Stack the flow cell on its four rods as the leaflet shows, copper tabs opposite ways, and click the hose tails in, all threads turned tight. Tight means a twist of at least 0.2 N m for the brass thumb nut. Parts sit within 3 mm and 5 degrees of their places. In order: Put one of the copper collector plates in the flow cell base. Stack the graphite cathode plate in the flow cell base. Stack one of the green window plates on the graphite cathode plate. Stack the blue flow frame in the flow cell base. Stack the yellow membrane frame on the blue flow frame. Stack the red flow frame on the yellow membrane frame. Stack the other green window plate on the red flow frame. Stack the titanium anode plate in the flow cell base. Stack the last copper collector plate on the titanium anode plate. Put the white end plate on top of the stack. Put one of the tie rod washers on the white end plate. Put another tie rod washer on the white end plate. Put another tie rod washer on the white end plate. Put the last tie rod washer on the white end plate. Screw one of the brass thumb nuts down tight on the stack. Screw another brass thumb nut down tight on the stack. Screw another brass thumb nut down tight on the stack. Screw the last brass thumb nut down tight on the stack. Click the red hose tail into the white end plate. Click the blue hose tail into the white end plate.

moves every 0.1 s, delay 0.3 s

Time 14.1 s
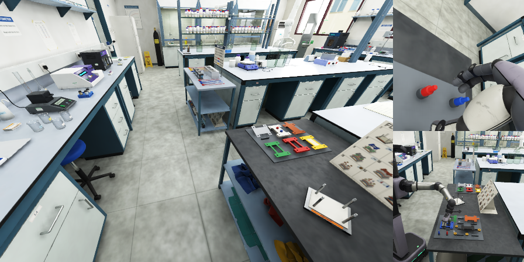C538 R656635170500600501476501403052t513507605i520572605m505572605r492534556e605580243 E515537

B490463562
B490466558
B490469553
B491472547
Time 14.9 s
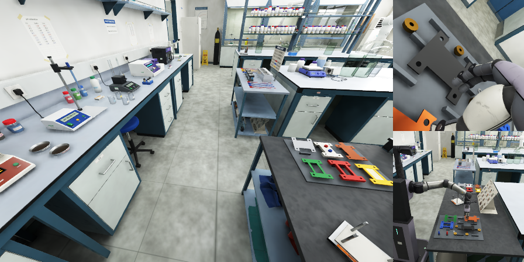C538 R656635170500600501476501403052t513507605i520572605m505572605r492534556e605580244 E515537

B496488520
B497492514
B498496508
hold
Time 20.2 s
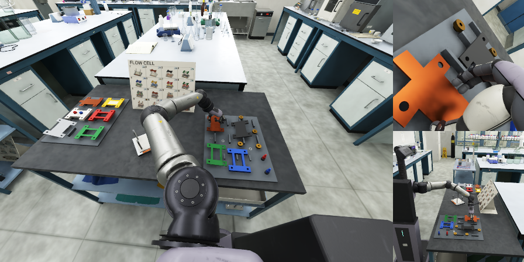C549 R529642388499600500600501492050t512508605i520570605m505570605r492534556e466579327 E414549

Rt501506499m500495499
Ri500496500m500495499
Rt501507499r500501499
Rt501509499i500496499m500494499r500501498
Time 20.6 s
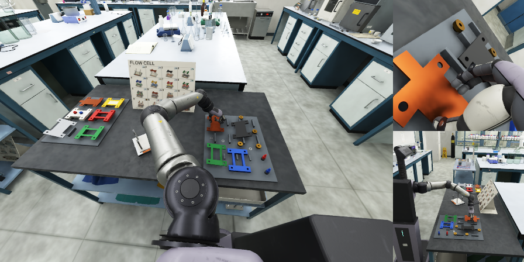C549 R529642388499600500600501492043t512513604i520567605m505568605r492534553e466579327 E414549

Rt501510499
Rt501511499i500496500m500493499
R499499499t501512498i499495500r500500499
R498491499t501514498m500492499r500500499
R497481499500499501500
R491474496500494500500t501516497i499493499m500491498r500501498
R483473492500489500500
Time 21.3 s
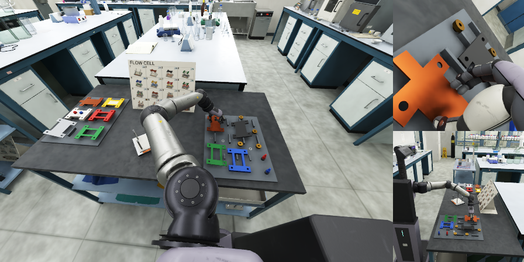C549 R529642388499600500600501492042t513513604i520566605m505568605r492535550e466579327 E414549

R474477489500483500500t502518497i500492499m500490498
R468481487500479500500
R465484486500476500500e467480472
R464485486500475500500
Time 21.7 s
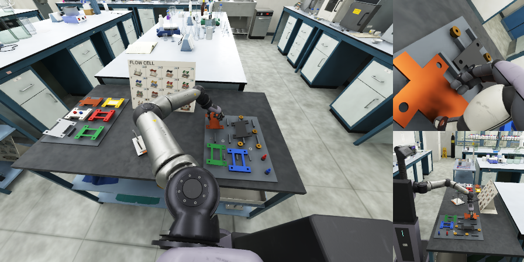C549 R525635386499600499600501500041t512513604i520566605m506568606r492536548e462575324 E414549

R463486486500475500500
R463486486500476500500t502519496m499489497r500500499
R463486486500476499500
R463486485500476500500
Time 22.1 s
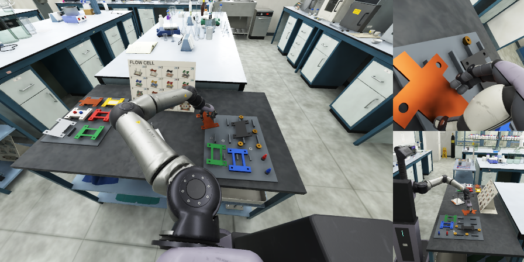C549 R514629382499600499596501527041t512514605i520566605m506568606r492536548e451568316 E414549

R463486486500476500500
R464486485500476500500
R464486486500475500500
R464486486500475500500
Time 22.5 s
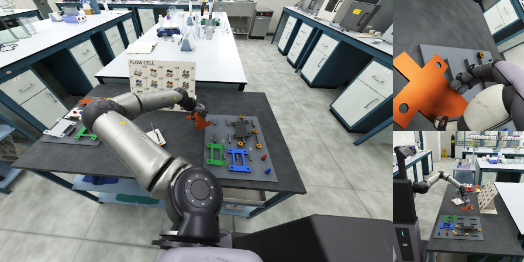C549 R502625378499600499585501553041t512514605i520566605m506568606r492536547e445558306 E414549

R463486486500475500500e505464475
R463486486500476500500
R463487486500476500500
R463489486500476500500
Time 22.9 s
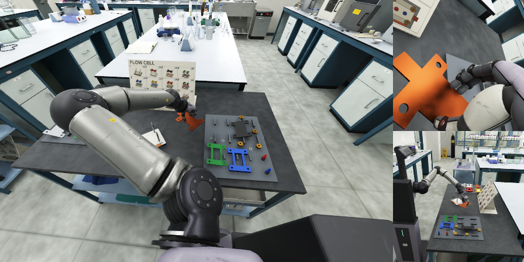C549 R489621373500600499566501575041t512514605i520566605m506568606r492536547e444545297 E414549

R464492485500475500500
R464494485500475501500
R464496486500475501500
R464497486500476501500
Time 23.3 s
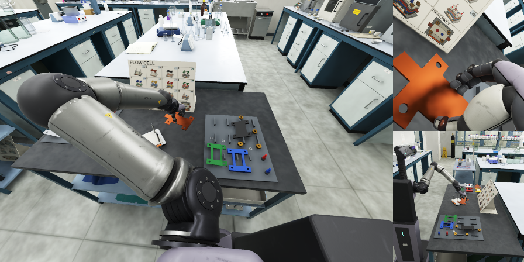C549 R477618369500600499543500591041t511514605i520566605m506568606r492536547e447534289 E414549

R463498486500476500500
R463498486500476500500
R463498486500475500500
R463498486500475501500
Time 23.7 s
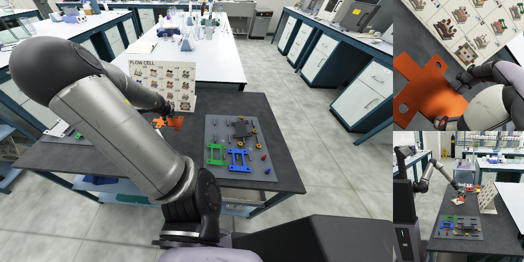C549 R465617364500600499515501599041t511514605i520566605m506568606r492536547e458522288 E414549

R463498486501475501500
R463498486501476501500
R463499486500476501500
R463500486500476501500
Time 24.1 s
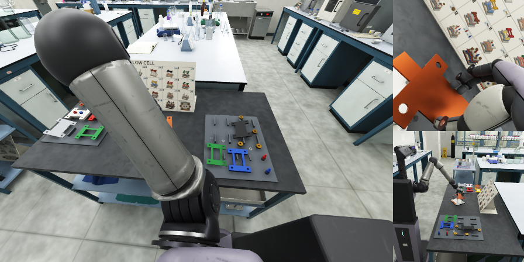C549 R453617360500600499486501599041t511514605i520566605m506568606r492536547e468517290 E414549

R469505487500479500500
R476508490500483500500
R485508493500489500500
hold
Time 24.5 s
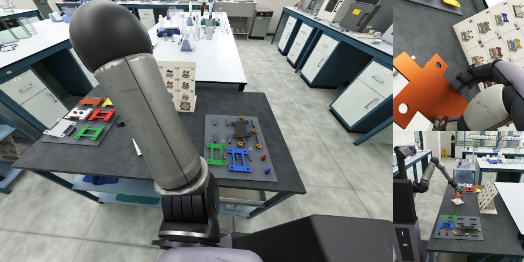C549 R440617356500600500459500591041t511514605i520566605m506568606r492536547e475516294 E414549

hold
hold
hold
hold
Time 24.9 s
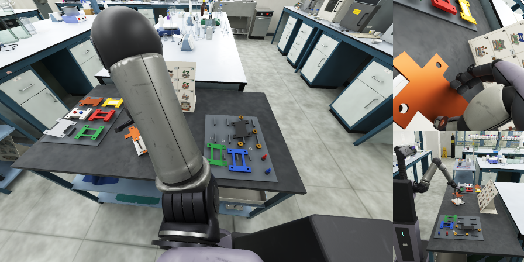C549 R435620354500600500448500586041t511514605i520566605m506568606r492536547e477517299 E414549

R501503500501503500500
R502507501502504500500
R502507501501504500500
R501504500
hold
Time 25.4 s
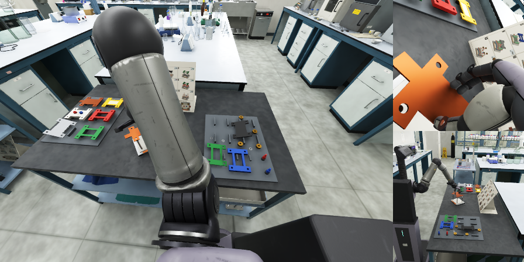C549 R435620354500600500449500586041t511514605i520566605m506568606r492536547e477517300 E414549

hold
hold
hold
hold
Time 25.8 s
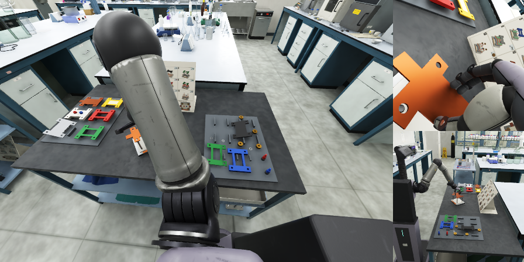C549 R435623354500600501452499588041t511514605i520566605m506568606r492536547e476519301 E414549

R500499500
hold
R500500500
R500501499
R500501499501500500500
R500501499
R500501499
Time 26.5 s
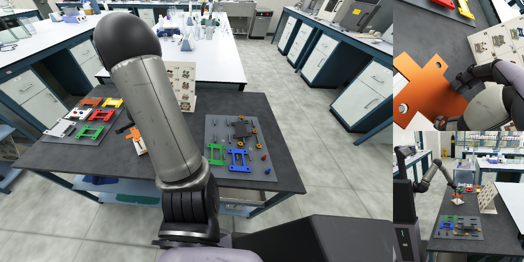C549 R435623354500600501452499588041t511514605i520566605m506568606r492536547e476519301 E414549

hold
R500500499
hold
hold
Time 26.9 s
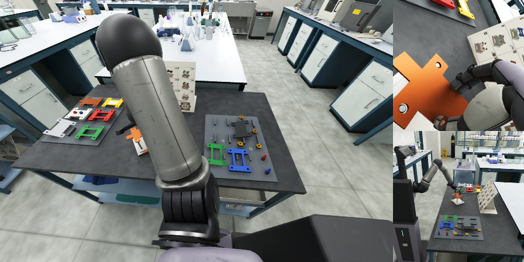C549 R435624355500600501452499588041t511514605i520566605m506568606r492536547e476519302 E414549

hold
R500505499
R500512499e504509515
R500518499
R500520499
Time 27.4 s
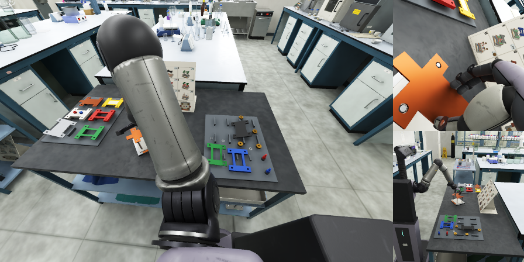C549 R435624355500600501452499588041t511514605i520566605m506568606r492536547e476520302 E414549

R501521498t502513496i499491498m499490498
R500521498t501508498i499492499m500492499
R500518499t499493503i500499501m500499502r500498508
Rt498491505i501501502m500500503
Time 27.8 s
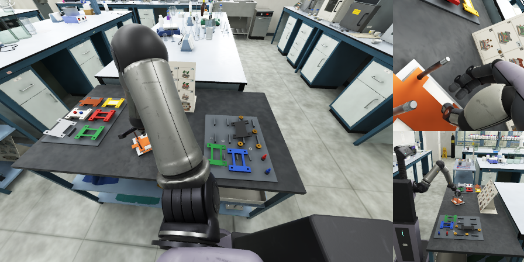C549 R435631355500600501452499588015t514531601i520559604m505558603r492536547e477523307 E414549

Rt498493504i501500501m500500502
Rt499499502i501497501m500497501r500500503
Rt500504500i500495500m500496500
Rt500503500i500498500m500498500
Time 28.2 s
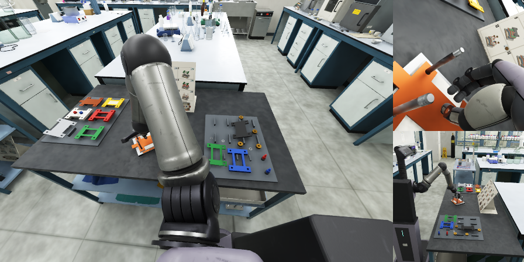C549 R435636355500600501452499588014t513528604i520555605m505554605r492534554e478528312 E414549

R500498499t500495500i500502500m500503500
R500496499t500494500i500504500
R500494499
R500493499t500499500i500501500m501500500
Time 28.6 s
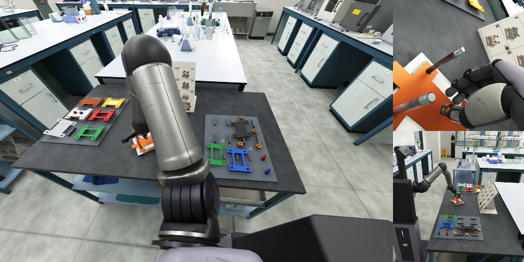C549 R435636355500600501452499588008t513530604i520551605m505551605r492534556e478528313 E414549

Rt500492500i500508500m500508500
Rt500484500i500516500m500516500
Rt500483500i500516500m500517500
Rm500511500
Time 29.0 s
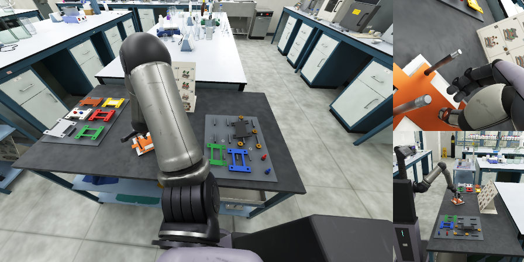C549 R435635355500600501452499588018t512524604i520555605m505554605r492534556e478527312 E414549

hold
hold
hold
hold
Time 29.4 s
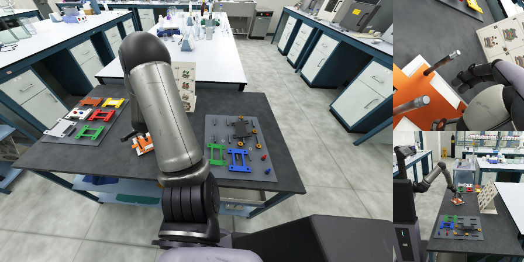C549 R435634355500600501452499588050t512508605i520571605m505571605r492534556e478526311 E414549

hold
R500485499
R500471499
R500463499
R500465498
R500476499
R500488499
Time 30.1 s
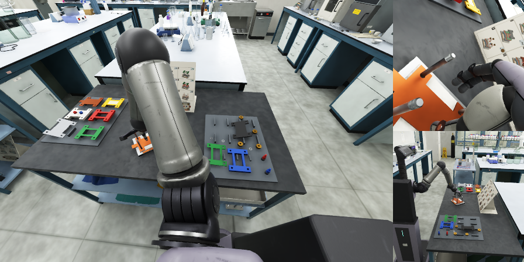C549 R435631354500600501452499588052t512507604i520571605m505571605r492534556e477524308 E414549

hold
hold
hold
R514499505501506500500t500496500i500504500m500504500
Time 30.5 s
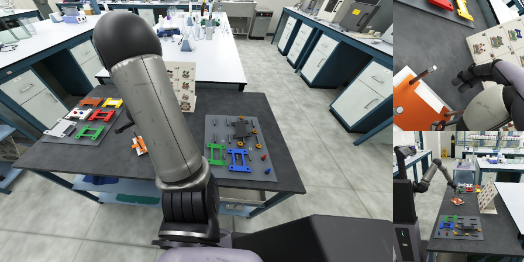C549 R435622355500600501452499588052t512507604i520571605m505571605r492534556e476518301 E414549

R528498512502513500500t500494500i500507500m500507500
R538497516503519501500t500494500
R540497517503522501500
R540498517503523501500
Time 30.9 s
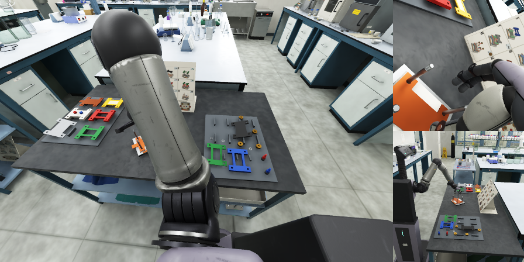C549 R437622356500600502455498589055t512505605i520573606m505573605r492534556e477518300 E414549

R541498517503524501500
R542498517504524500500e497501500
R544499517504524500500e496502501
R546499515504524500500e495503502
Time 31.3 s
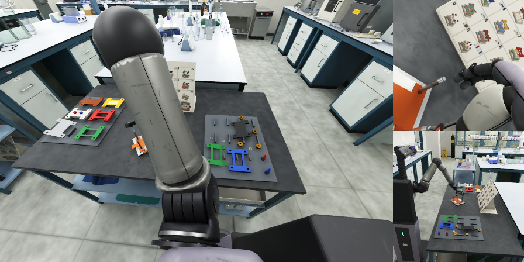C549 R450621362499600505478495597065t512501605i520578605m505578605r492534556e478517300 E414549

R548500514503524500500e493504502
R549500513503524499500e492505503
R549500511503524499500e490507504
R550502510504524498500
